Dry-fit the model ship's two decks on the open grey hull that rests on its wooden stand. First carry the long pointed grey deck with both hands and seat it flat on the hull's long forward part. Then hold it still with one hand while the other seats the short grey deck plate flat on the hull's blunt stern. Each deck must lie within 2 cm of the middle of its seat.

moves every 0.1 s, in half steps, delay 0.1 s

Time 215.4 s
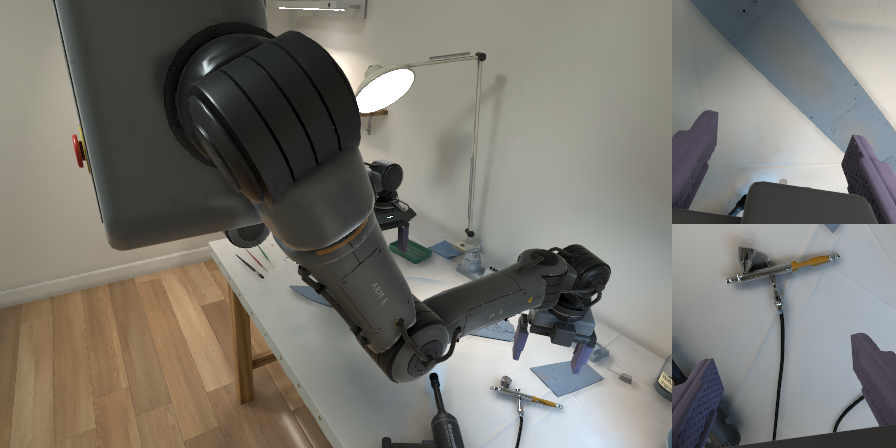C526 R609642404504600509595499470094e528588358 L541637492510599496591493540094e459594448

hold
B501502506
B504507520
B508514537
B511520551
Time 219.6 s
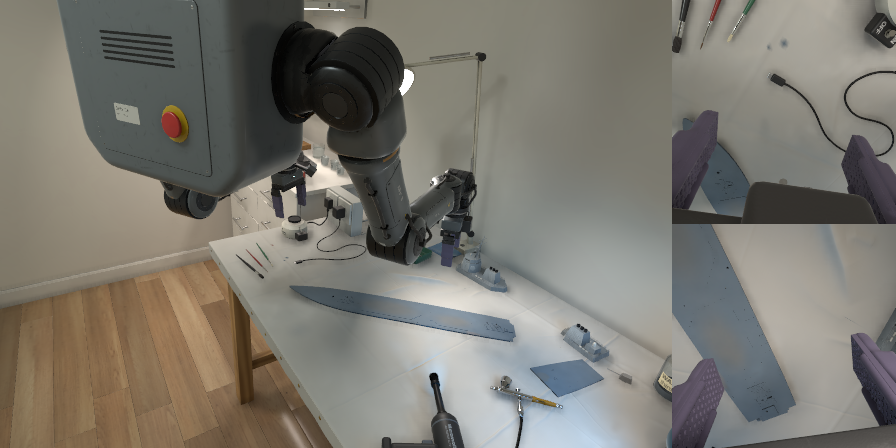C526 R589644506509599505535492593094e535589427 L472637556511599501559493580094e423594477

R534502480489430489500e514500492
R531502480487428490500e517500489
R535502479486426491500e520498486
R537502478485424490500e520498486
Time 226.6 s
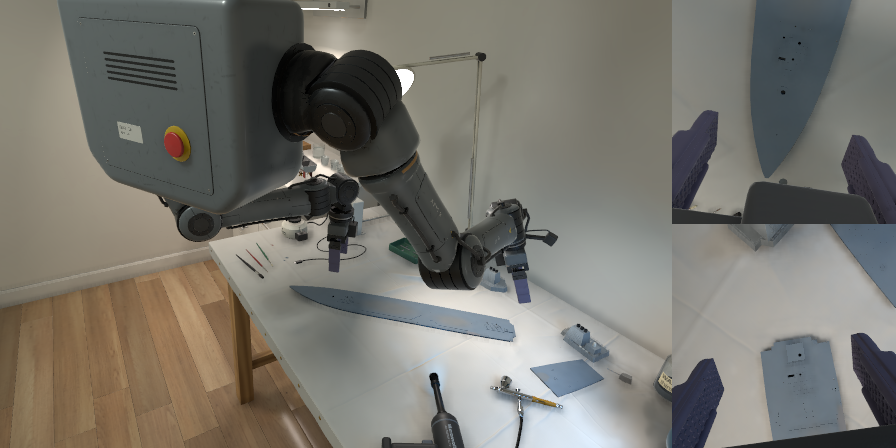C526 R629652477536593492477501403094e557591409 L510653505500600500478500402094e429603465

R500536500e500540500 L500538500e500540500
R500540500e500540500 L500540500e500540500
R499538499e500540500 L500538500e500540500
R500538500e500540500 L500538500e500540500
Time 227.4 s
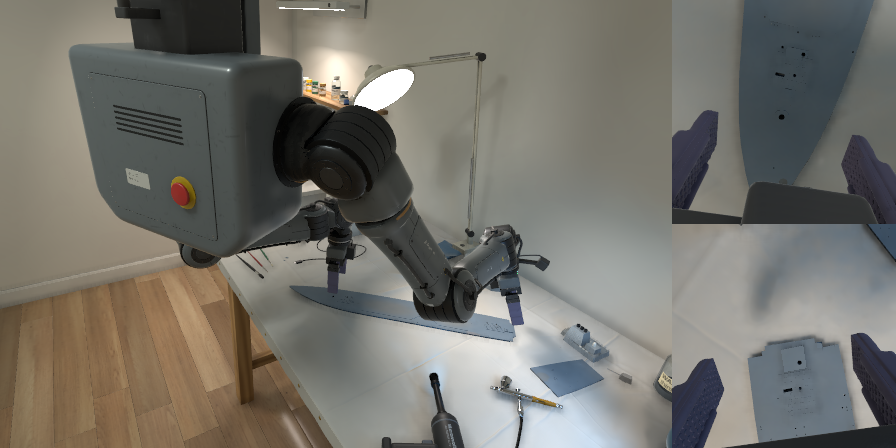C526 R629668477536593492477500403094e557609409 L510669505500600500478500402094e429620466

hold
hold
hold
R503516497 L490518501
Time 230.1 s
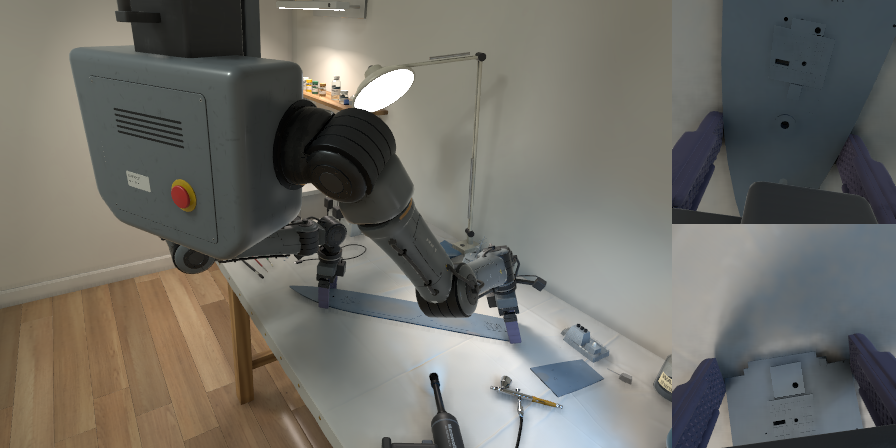C526 R630682476536593491477500403091e558607411 L504683506500600500477500403087e424622464

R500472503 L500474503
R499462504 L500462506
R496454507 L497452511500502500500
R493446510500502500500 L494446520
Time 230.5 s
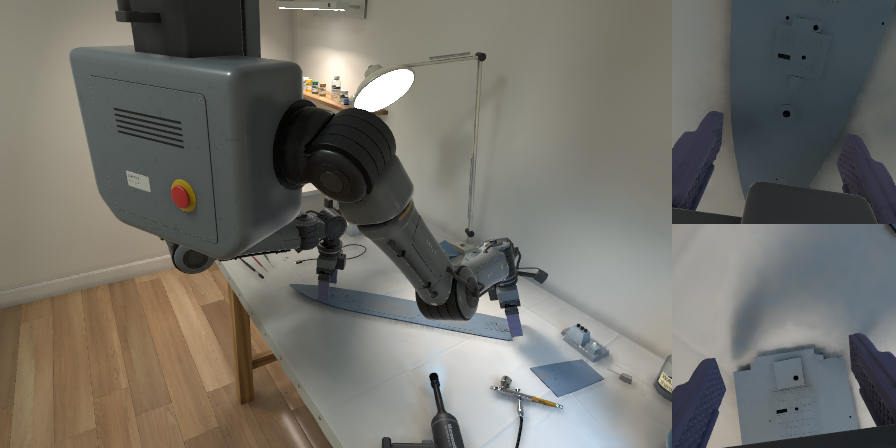C526 R630675477537593491477500403091e558608410 L504677507501600500477500403087e424622464

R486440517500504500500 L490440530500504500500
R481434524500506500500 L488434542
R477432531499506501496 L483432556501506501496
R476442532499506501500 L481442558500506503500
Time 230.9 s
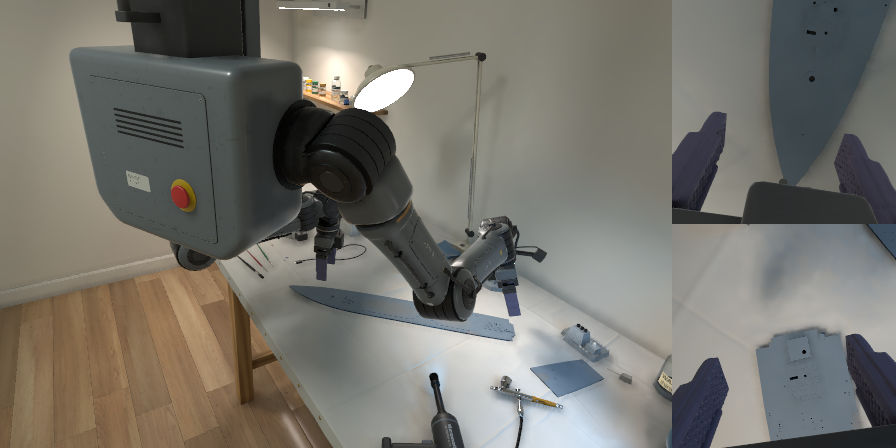C526 R627662481536593490474500403087e557608410 L501663514501600500474500403083e425621466

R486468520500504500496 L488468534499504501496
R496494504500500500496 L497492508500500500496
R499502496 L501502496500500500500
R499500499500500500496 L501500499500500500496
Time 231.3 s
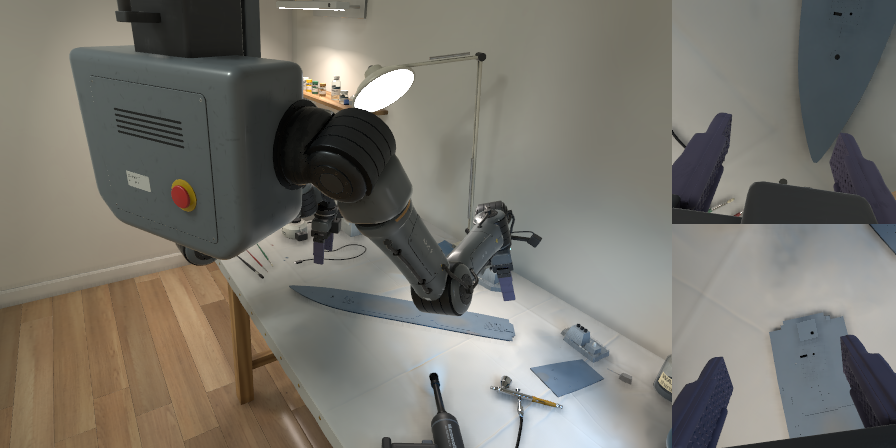C526 R624656484536593489473500404080e557608414 L499657520500600500472500404076e427620470

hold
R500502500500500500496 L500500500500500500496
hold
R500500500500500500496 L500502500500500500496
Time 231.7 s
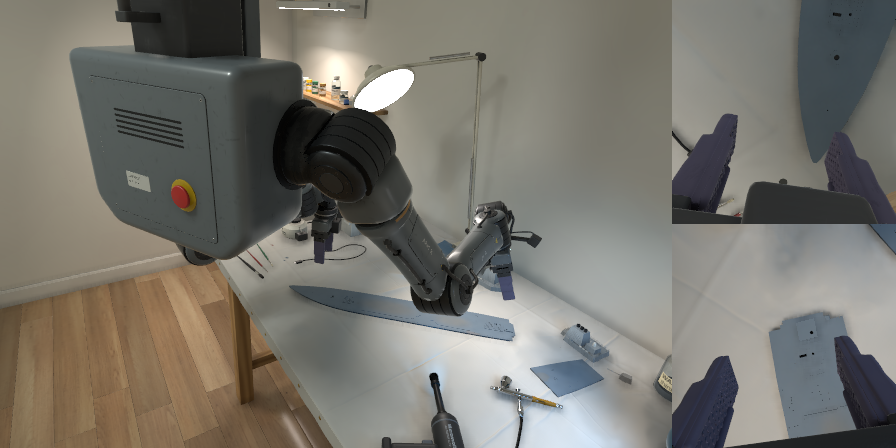C526 R624656484536593490473500404072e557608414 L500657520500600500472500404068e427620470

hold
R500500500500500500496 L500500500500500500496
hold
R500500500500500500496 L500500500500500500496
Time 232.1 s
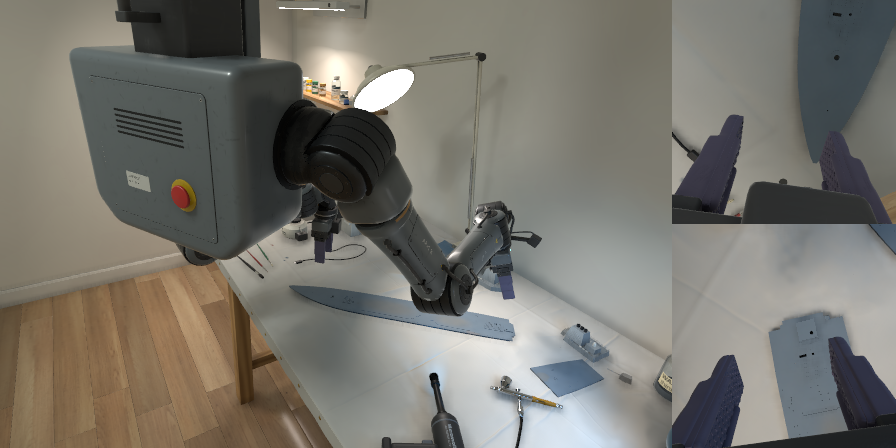C526 R624656484536593490473500404064e557608414 L500657520500600500472500404060e427620470

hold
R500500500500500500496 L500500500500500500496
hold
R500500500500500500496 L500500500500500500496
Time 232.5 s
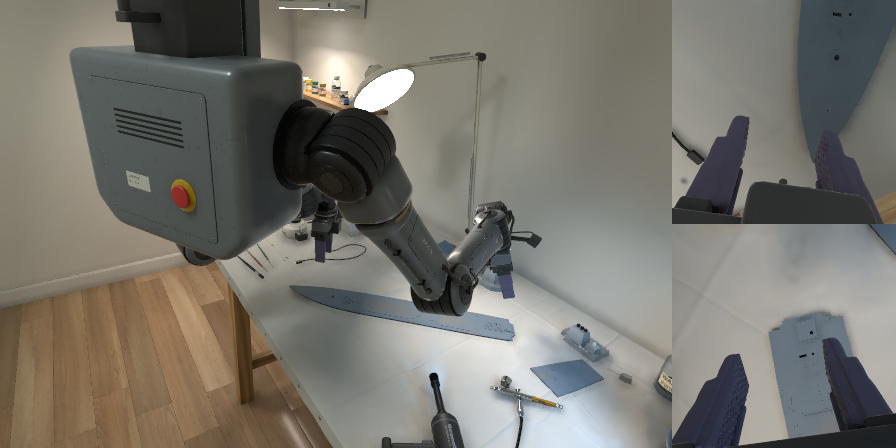C526 R624656484536593490473500404056e557608414 L500657520500600500472500404052e427620470

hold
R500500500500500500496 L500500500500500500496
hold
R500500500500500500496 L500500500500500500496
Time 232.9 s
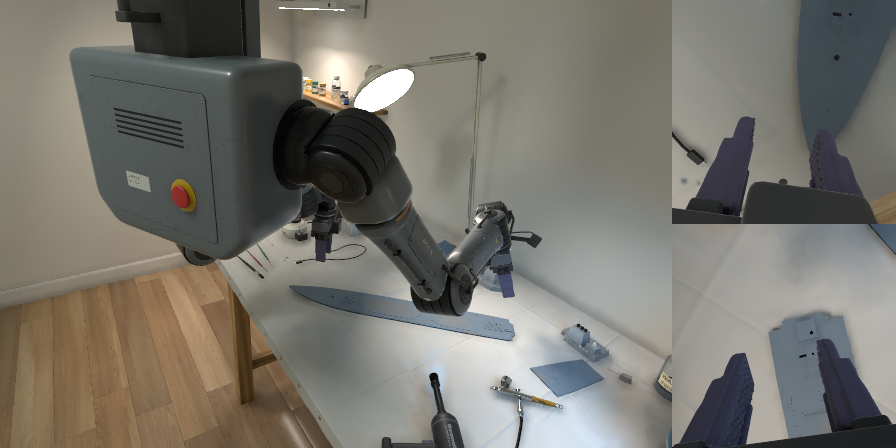C526 R624656484536593490473500404048e557608414 L500657520500600500472500404044e427620470

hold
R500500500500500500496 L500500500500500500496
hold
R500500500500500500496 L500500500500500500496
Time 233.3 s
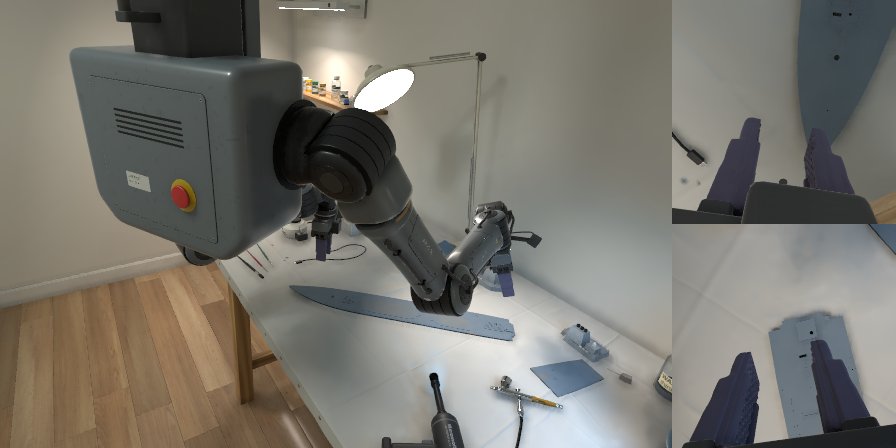C526 R624656484536593490473500404040e557608414 L500657520500600500472500404036e427620470

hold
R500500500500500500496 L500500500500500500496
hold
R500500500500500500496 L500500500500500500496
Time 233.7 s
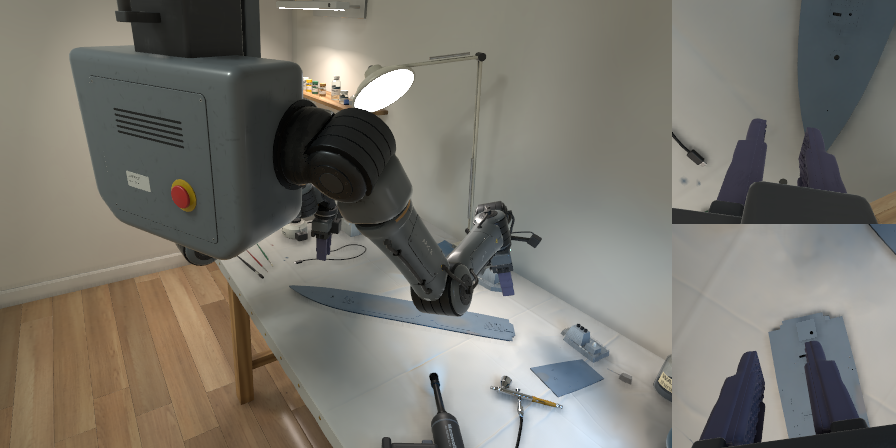C526 R624656484536593490473500404032e557608414 L500657520500600500472500404028e427620470

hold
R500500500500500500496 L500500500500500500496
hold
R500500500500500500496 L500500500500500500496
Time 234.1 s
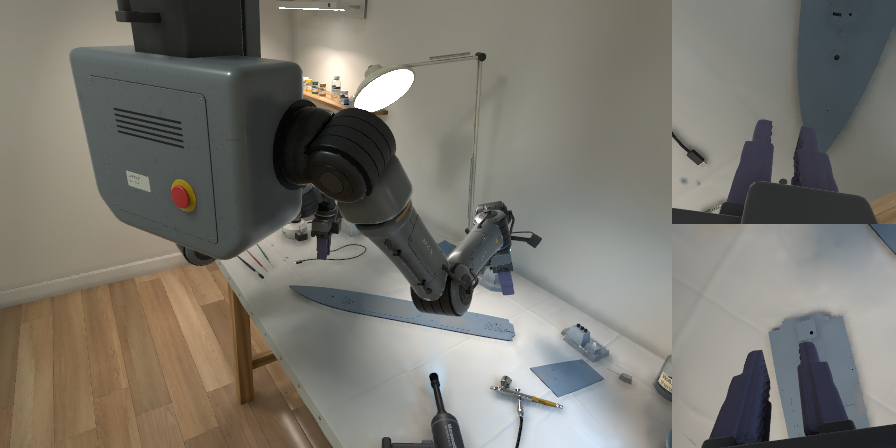C526 R624656484536593490473500404024e557608414 L500657520500600500472500404020e427620470

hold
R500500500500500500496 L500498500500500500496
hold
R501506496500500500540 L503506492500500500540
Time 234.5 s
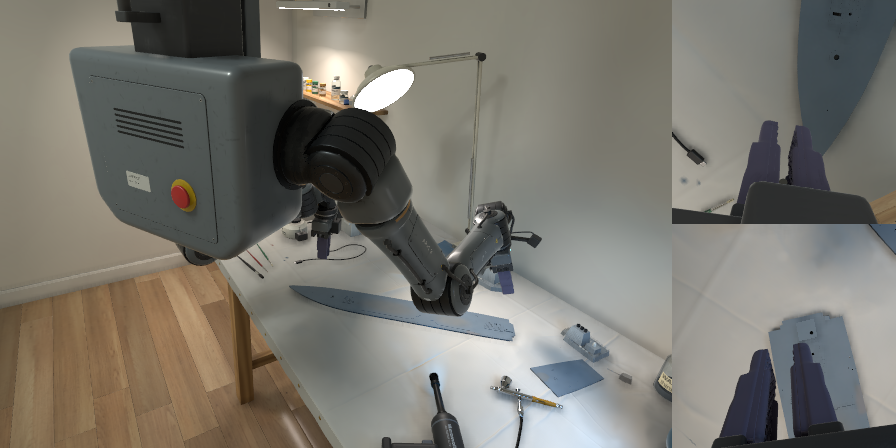C526 R624656484536593490473500404016e557608414 L499657520500600500472500404012e427620470

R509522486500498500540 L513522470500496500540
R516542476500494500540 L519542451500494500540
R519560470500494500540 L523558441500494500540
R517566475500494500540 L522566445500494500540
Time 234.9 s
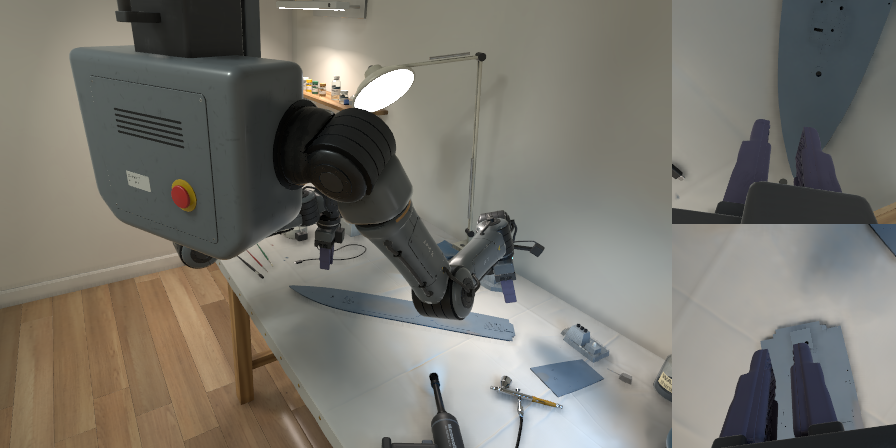C526 R626662481536593490475500403023e557608412 L503663513500600500475500403030e426620467

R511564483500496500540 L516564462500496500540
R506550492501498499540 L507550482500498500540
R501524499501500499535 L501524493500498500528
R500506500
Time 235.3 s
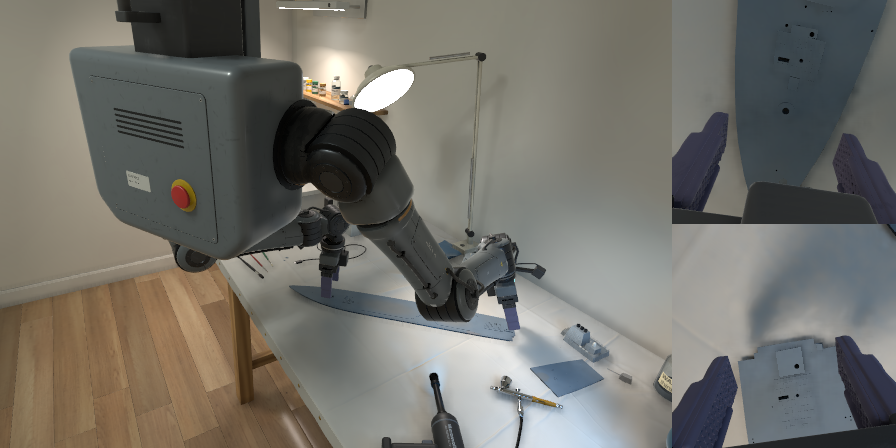C526 R628675477537593491477500403080e558608409 L505676506499600500477500403088e425621465

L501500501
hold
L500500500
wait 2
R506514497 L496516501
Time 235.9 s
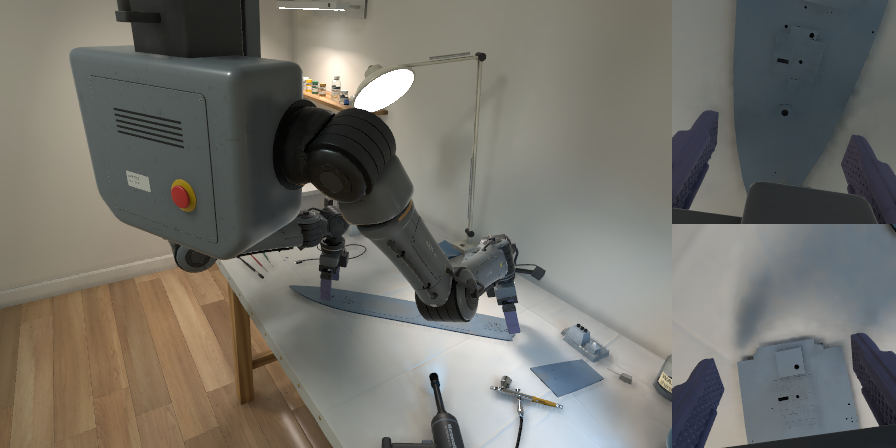C526 R629675477537593491477500403094e558608409 L505676506500600500478500403094e425621464

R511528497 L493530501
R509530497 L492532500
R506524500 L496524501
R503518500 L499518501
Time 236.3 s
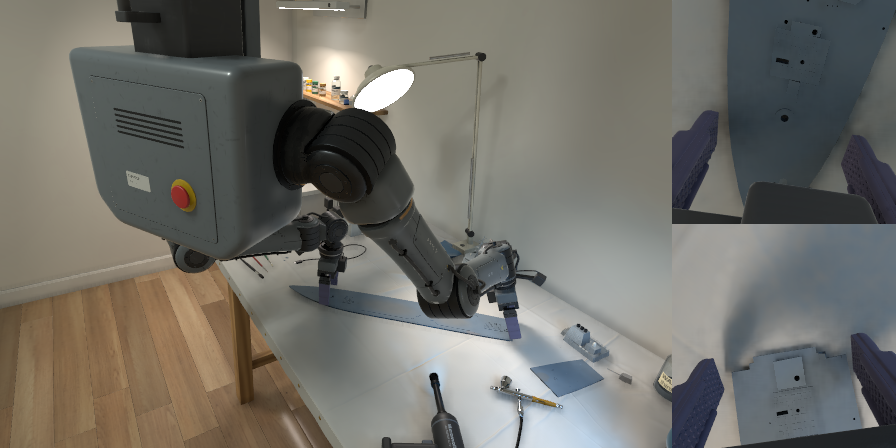C526 R630679477537593491477500403094e559607411 L504681506499600500478500403094e424621464

R500512500 L501512501
R500510500 L500508500
hold
L499502499
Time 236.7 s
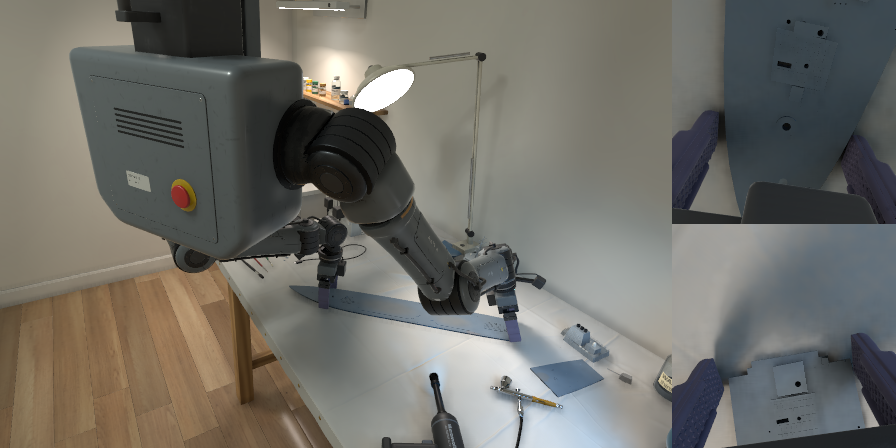C526 R630681477537593490477499403094e559606412 L504683506500600500478500403094e424621464

hold
hold
R499502499 L499500499
R499496499
R499494499 L499498499
